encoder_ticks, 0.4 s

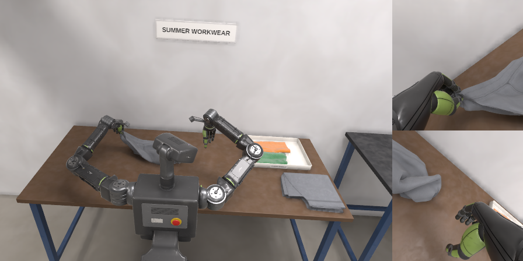R joints 112 41 -78 96 90 -101 55, 475 -174 205, -24 0 -97, 97 -1 -24, 59, tips 15 10 124, 21 84 125, 4 84 125, -12 85 121, -28 87 109. L joints 87 60 -62 87 67 -68 25, 613 364 157, 24 -2 -97, -97 2 -24, 0, tips 20 -50 120, 22 -60 127, 4 -50 123, -12 -50 121, -27 -52 110. Torso joints 240. Base. Camera -941 -114 1154, 85 0 -52, 3 -100 5
3322,2515,1160,3139,3071,896,2676,59,15,10,124,21,84,125,4,84,125,-12,85,121,-28,87,109,3041,2726,1338,3035,2809,1276,2330,0,20,-50,120,22,-60,127,4,-50,123,-12,-50,121,-27,-52,110,240,0,0,2048

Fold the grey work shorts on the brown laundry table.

3322,2514,1160,3139,3071,896,2677,60,15,10,124,21,84,125,4,84,125,-12,84,121,-28,87,109,3003,2741,1330,3015,2802,1292,2330,0,20,-76,103,20,-33,115,5,-45,120,-12,-50,121,-27,-52,110,240,0,0,2048
